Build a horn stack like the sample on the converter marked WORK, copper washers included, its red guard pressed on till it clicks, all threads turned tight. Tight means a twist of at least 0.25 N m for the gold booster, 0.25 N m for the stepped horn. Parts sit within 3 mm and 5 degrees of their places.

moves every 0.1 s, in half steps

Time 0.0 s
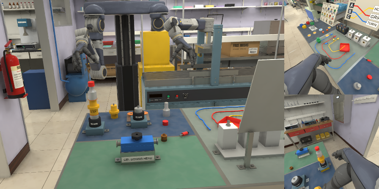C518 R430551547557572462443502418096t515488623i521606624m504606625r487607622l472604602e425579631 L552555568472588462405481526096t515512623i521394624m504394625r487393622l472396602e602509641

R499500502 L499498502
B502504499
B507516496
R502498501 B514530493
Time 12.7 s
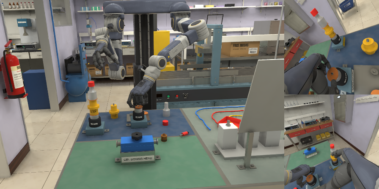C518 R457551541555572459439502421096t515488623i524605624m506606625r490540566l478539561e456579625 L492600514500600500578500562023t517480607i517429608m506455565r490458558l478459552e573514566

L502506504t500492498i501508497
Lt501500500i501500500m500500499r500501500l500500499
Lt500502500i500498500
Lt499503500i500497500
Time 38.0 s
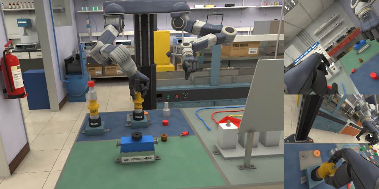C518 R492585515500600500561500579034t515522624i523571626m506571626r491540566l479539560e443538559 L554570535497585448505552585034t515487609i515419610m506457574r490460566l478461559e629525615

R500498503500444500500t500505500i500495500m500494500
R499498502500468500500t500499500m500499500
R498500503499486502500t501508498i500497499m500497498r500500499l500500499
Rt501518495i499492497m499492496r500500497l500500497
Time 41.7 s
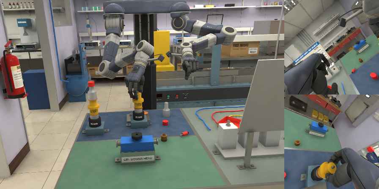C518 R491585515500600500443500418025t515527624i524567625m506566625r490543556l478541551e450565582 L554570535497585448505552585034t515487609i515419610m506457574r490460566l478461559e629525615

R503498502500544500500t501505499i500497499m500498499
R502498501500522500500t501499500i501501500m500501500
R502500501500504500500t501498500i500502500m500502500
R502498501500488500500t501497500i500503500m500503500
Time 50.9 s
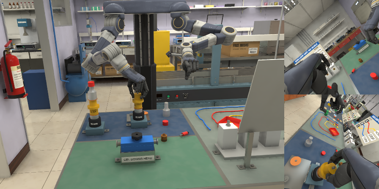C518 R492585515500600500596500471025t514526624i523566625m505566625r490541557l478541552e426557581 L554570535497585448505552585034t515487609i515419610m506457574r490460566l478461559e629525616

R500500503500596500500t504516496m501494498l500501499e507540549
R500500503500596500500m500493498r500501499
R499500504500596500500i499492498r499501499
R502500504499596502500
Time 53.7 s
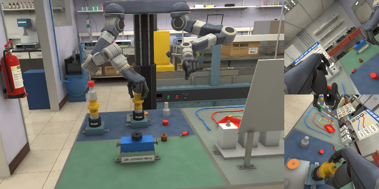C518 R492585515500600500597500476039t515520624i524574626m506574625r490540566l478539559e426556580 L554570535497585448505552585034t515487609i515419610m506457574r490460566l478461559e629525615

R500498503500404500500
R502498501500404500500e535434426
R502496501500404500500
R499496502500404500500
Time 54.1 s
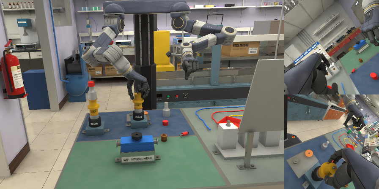C518 R492585515499600500588500548039t515520624i524574626m506574625r490540566l478539559e433542565 L554570535497585448505552585034t515487609i515419610m506457574r490460566l478461559e629525615

R500498503501412498500t500504500i499494500m500495500
R500498503500424500500
R498498503500444500500t500504500i500494500m500495500
R498498503500468500500t500504500i500496500m500496500
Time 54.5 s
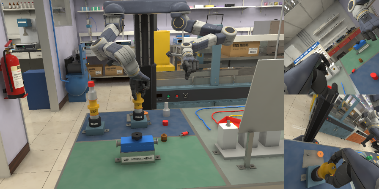C518 R492585515500600501548499588030t515523624i523568626m506569625r490540566l478539559e447532556 L555570535497585448505552585034t515487609i515419610m506457574r490460566l478461559e629525615

R499498504500486500500t500503499i500498499m500499499
Rt501514497i499493498m500494498r500500498l501500499
R499500502t502525492i499488496m500490496r500500497l501501497
Rt502529490i498487496m500488495r500500497
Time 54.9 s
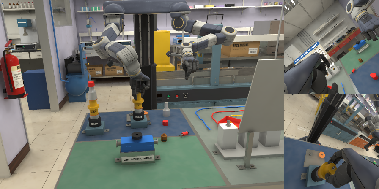C518 R492585515500600501542499591025t516526624i524566625m506566625r490540564l479539558e449531555 L554570535497585448505552585034t515487609i515419610m506457574r490460566l478461559e629525615

Rt502529490i498485496m500486495r500500497l501500497
R499498504497502500500t502531489i498484495r500500497l500500498
R499498504497508500500t502530489r500500497l500500498
R500500503500524500500t502527490i498486495m499488495r500500497l500500498
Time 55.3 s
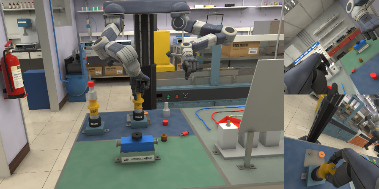C518 R492585515500600500545500589024t516526624i525565625m507566625r490540560l479540554e448532556 L554570535497585448505552585034t515487609i515419610m506457574r490460566l478461559e629525615

R500500503500546500500t501522493i498489497m499490496r500501497l500501498e460518515
R499500504500566500500t502519495i498492498m499492497l500501498
R498500503500584500500t502517496m500493498r500501498l500501498
R499500502498594499500t503515496i498494498m500494498r500501498
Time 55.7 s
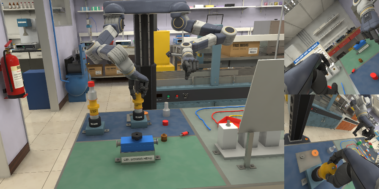C518 R492585515499600500581500558025t514526624i524565625m506566625r490541557l478541552e436540562 L554570535497585448505552585034t515487609i515419610m506457574r490460566l478461559e629525616

R499500502498596499500t503513497m500495499l500501499
R499500502500596500500t503512497i498495498m500495498r499501499e454556568
R499500502500596500500t503516496i499492498m500493497r499502500
R500500503500596500500t504518495i499491498m500491497
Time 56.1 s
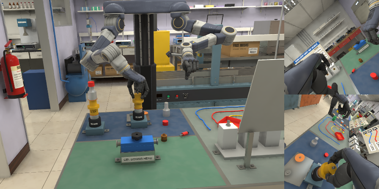C518 R492585515499600500600501498026t514526624i524566625m506567625r490542556l478542551e426553577 L554570535497585448505552585034t515487609i515419610m506457574r490460566l478461559e629525616

R500500503500596500500t504522493i498489497m500490496r500501500
R500500503500596500500m499489496
R499500504500596500500
R500500503500596500500t504521494m500490497e530530523
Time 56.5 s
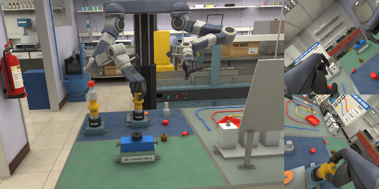C518 R492585515500600500566500425025t515526624i524566625m506566625r490543556l478542551e428563589 L554570535497585448505552585034t515487609i515419610m506457574r490460566l478461559e629525615

R500500503500596500500
R500500503502596501500
R500500503502596501500t504519494i498490497m500491496
R500500503500596503500t504518495m499491497e552492459
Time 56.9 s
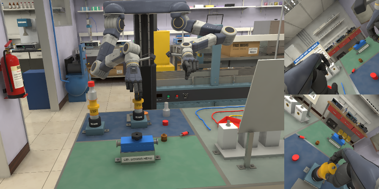C518 R492585515501600500508500400025t515526624i524565625m506567625r490543556l478542551e437567589 L554570535497585448505552585034t515487609i515419610m506457574r490460566l478461559e629525615

R500500503500596503500t504517495i499491497m499492497
R500500503502590501500
R500498503502578501500t504518495
R500498503502556501500t502509498i499495499m500496499e540478465
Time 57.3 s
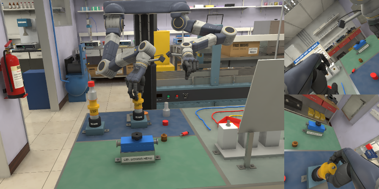C518 R492585515501600499437500422025t515526624i524565625m505566625r490543556l478542551e449564580 L554570535497585448505552585034t515487609i515419610m506457574r490460566l478461559e629525615

R499498504502532501500t500500501i499500500m500499500
Rt500499500i500502500m500501500
R499500504503496502500t500498500i500503500m500503500
R500500503502476501500t501497500i500504500m500504500
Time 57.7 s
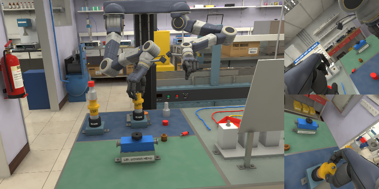C518 R492585515500600500428500430029t514524624i524568625m505569625r490543556l478542551e452562578 L554570535497585448505552585034t515487609i515419610m506457574r490460566l478461559e629525615

R500500503500454500500t501496500i500505500m500505500r500499502l500499501
R498500503500434500500r500498505l501497503
R496500502500416500500t500498500m501502500r500499504l500499504e442516538
R496500502500406500500r500497504l500499503
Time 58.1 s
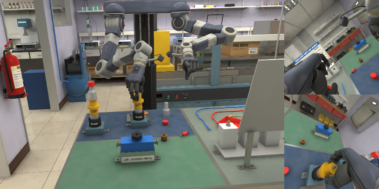C518 R492585515500600500469500405038t515520624i524573625m506573625r490542560l478540554e442565584 L555570535497585448505552585034t515487609i515419610m506457574r490460566l478461559e629525616

R498500503500404500500i499501500r500498504l500501504
R500498503500406500500e447498525
R500498503501406498500r500500502
R499498502501404498500r500500502l500500501
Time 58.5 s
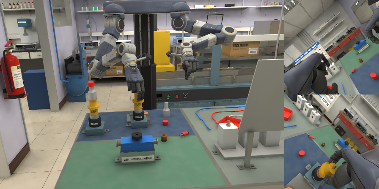C518 R492585515499600500532500405039t515520624i523574625m506573625r490540564l478540557e431565590 L554570535497585448505552585034t515487609i515419610m506457574r490460566l478461559e629525615

R497498500501404498500
R497500500501404498500r500501501
R497498500501404498500r500501501l501499501
R499498502501404498500
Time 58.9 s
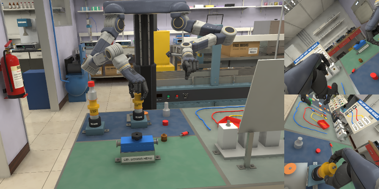C518 R492586515499600500591501459039t515520624i523574625m506573625r490540566l478540558e424557583 L554570535497585448505552585034t515487609i515419610m506457574r490460566l478461559e629525615

R500498503501404498500
R500498503501404498500
R500498500501404498500l500500501
R500496500498404499500e553434429
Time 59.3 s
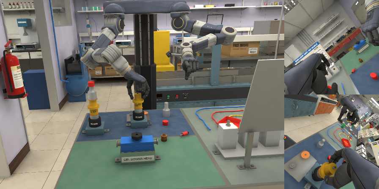C518 R492586515500600501595500531039t515520624i523574625m506573625r490540566l479539559e430546568 L554570535497585448505552585034t515487609i515419610m506457574r490460566l478461559e629525615

R500498503498404499500
R500498503500412500500t500505500i500495500m500495500
R500498503500424500500
R499498502500444500500t500505500i500495500m500495500
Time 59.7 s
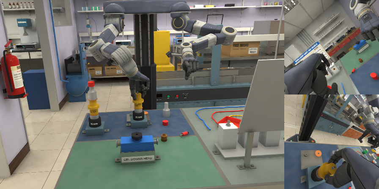C518 R492585515500600500556499583032t515523625i523570625m506570625r490540566l479539560e444533557 L554570535497585448505552585034t515487609i515419610m506457574r490460566l478461559e629525615

R498498503500468500500t500499500i500495500m500495500
Rt500499500i500495500m500495500
R498498503499504502500i500501500m500495500
R498500503499524502500t501513497i500495498m500495498r500500499l500500499
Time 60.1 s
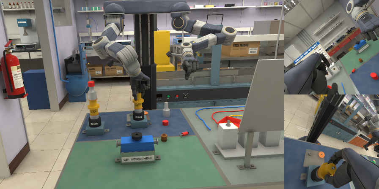C518 R492585515500600500545500590029t515522625i524567626m506565626r490540566l479539560e448531556 L554570535497585448505552585034t515487609i515419610m506457574r490460566l478461559e629525616

R499500502500546500500t502526492i499489496m499490495r500500497l500500497e456518517
R497500500500570500500t504535487i498484495m499485492l501500497
R498500503500592500500t504530490i498487496m499487494r500500497
R498500503498606499500t503524493i498488497m500489496r500500497l501501498
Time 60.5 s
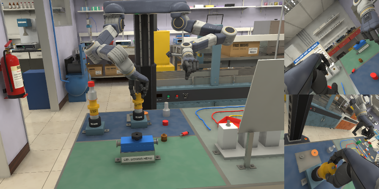C518 R492585515499600500583500556024t514526624i524566625m506565625r490540563l479540557e435540562 L554570535497585448505552585034t515487609i515419610m506457574r490460566l478461559e629525615

R498500503498610499500t504528491i498487496m500487495l501500498
R498500503500608500500t505531489i498485496m500485494r500500497l500500498e451562576
R499500504500608500500t506532488i498484495m499484493r500500497l500500498
R499500504500598500500l500500498
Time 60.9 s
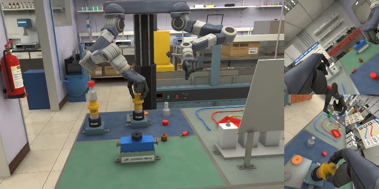C518 R492585515500600500597500477024t514526624i524566625m507565625r490540560l479540554e424554579 L554570535497585448505552585034t515487609i515419610m506457574r490460566l478461559e629525615

R499500504498582499500r500501497l500501498
R499498504498554499500l500501498
R500498503500524500500
hold
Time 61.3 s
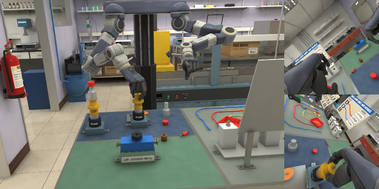C518 R492585515501600500579499438024t514526624i524566625m506565625r490541557l478541552e424560587 L554570535497585448505552585034t515487609i515419610m506457574r490460566l478461559e629525615

Rr499501499l500501499
hold
R501500506499522502500
R501500506500560503500t506532488r500502499e515516517
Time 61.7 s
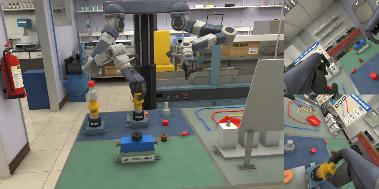C518 R492585515500600500570500429024t514527624i524566625m506565625r490542556l478542551e425561587 L554570535497585448505552585034t515487609i515419610m506457574r490460566l478461559e629525615

R501500506502586501500
R502500504500596500500
R502500504500594500500
R502498504500584500500e543504478
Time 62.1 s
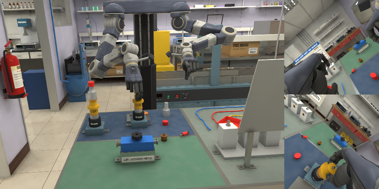C518 R492585515501600500509500400024t512527624i524566625m506566625r490543555l478542551e433566589 L554570535497585448505552585034t515487609i515419610m506457574r490460566l478461559e629525615

R500498503499570502500
R499498504499558502500t511531488i497484494
R499498504500540500500
R499498504502520501500t514532488m499482492
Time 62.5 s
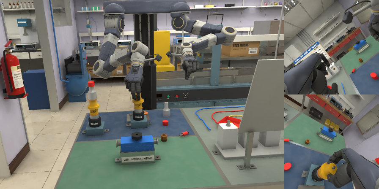C518 R492586515501600499474500403023t509527623i525564625m506566625r490543555l478542551e440565585 L554571535497585448505552585034t515487609i515419610m506457574r490460566l478461559e629525615

hold
Rt516531488
hold
R499498504500512500500t517531488i496484495
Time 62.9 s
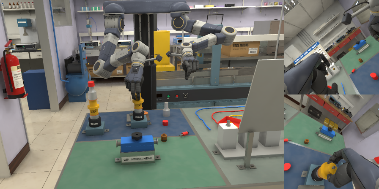C518 R492586515500600500472500404023t509527623i525565625m506566625r490543555l478542551e441565584 L554570535497585448505552585034t515487609i515419610m506457574r490460566l478461559e629525615

R500498503500532500500
R500498503500540500500
R500498503500536500500t518532487i496483493
R500498503502524501500
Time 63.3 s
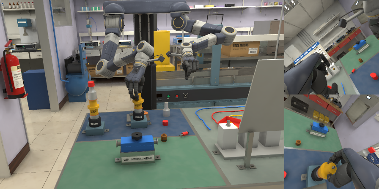C518 R492586515500600500449500414023t512527624i524565625m506566625r490543555l478542551e445564581 L554570535497585448505552585034t515487609i515419610m506457574r490460566l478461559e629525615

R500498503502512501500
R499498504500506500500
hold
hold
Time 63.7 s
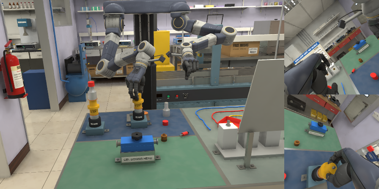C518 R492586515500600500447500415023t513527624i524565625m506566625r490543555l478542551e447564581 L554570535497585448505552585034t515487609i515419610m506457574r490460566l478461559e629525615

R498498503500498500500t508517496i498491498m500491497
R498498503500492500500t500499500i500499500m500499500e490498497
Rt500499500i500501500m500501500
Rt500498500i500502500m500503500
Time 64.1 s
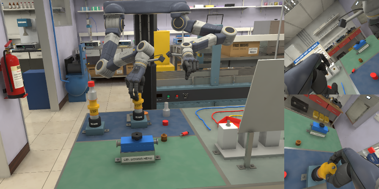C518 R492585515500600500450500413028t513525624i524567625m506568626r490543555l478542551e445564580 L554570535497585448505552585034t515487609i515419610m506457574r490460566l478461559e629525615

Rt500497500i500503500m500503500
Rt501492500i499508500m500507500r500499502l500499501
R499498502500500500500i499511500m500507500r500496504l501497503
Rt502495500i500506500r500499505l500499504
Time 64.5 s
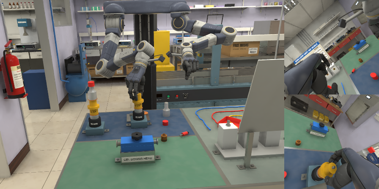C518 R492585515500600500450500413043t514518624i523577625m506575626r490541558l478540553e445564580 L554570535497585448505552585034t515487609i515419610m506457574r490460566l478461559e629525615

Ri500501500r500499503l500499503
R499498502t501500500r500501505l501499505
R499486502
R498474503499498502500l501500504
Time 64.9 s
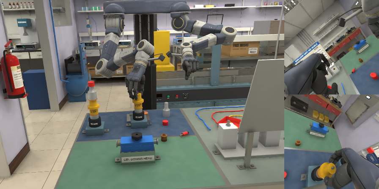C518 R492583515500600500450500413044t515517624i524576625m506576626r490541564l479539558e445563580 L554570535497585448505552585034t515487609i515419610m506457574r490460566l478461559e629525615

R499466504495488506500r500500502
R501462506490478510500
R499460504487472513500r500499501
R496460505487470513500 L495500503t500502504i500498505
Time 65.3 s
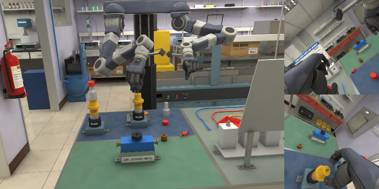C518 R492575515492599492466489406044t515517624i524576625m506576626r490541566l479539560e443562579 L554570535497585448505552585035t515487609i515419611m506457574r490460566l478461559e629525615

R488462503489472511500 L476506504504498501500
R477464500489474511500 L455514506510494500500e469522445
R454464497489476511500e451496517 L430524509517492501500t500501502e448534421
R431462494489474511500e438498530 L410530511522490502500e424550412
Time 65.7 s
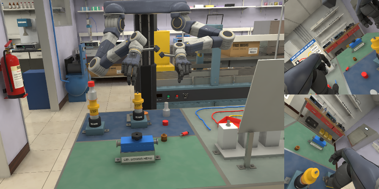C518 R484567514486597480487479403044t515517624i524576625m506576626r490540566l479539560e435561581 L543575537498590456500544590038t515490614i515417615m506457574r490460566l478461559e622530605

R414460493489472511500e431502545 L401534514524488501500e405556413
R407458496487472513500e431502555 L398534514524488501500e395552420
R405456495487470513500e435498561 L399534515524488501500e389546434
R407456493487470513500e438494563 L402536515524488501500e387538447
